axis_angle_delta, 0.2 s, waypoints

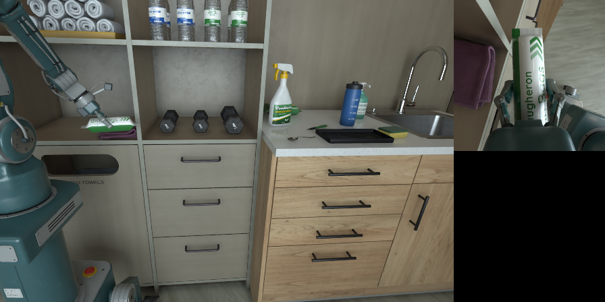R 324 -130 53, 18 -57 -80, -92 -39 7, 50. Base. Camera -563 -537 311, 93 -2 -37, -1 -100 2

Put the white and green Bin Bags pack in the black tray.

position: 0.4 -5.2 0.9; rotation: -0.09 -0.15 -0.99 4.3; gripper: 4.2
